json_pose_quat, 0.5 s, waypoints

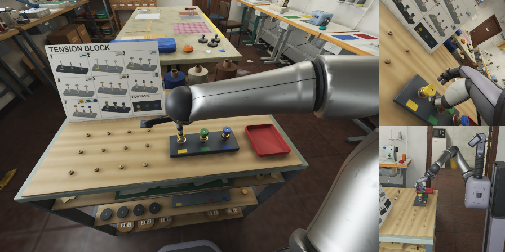R 454 -22 115, 1 -1 -100, 100 -9 1, 38, tips 13 14 104, 20 64 105, 5 64 105, -8 34 55. Base. Head -7 47. Camera 130 -10 471, 68 -8 -73, -12 -99 0
{"arm": {"position": [0.454, -0.022, 0.115], "rotation": [0.005, 0.739, 0.674, 0.000], "gripper": 0.038, "thumb": [0.013, 0.014, 0.104], "index": [0.020, 0.064, 0.105], "middle": [0.005, 0.064, 0.105], "ring": [-0.008, 0.034, 0.055]}, "base": [0.000, 0.000, 0.000], "head": [-0.119, 0.819]}

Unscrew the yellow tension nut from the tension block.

{"arm": {"position": [0.453, -0.020, 0.112], "rotation": [0.001, 0.741, 0.672, 0.000], "thumb": [0.013, 0.013, 0.105], "ring": [-0.009, 0.034, 0.056]}}
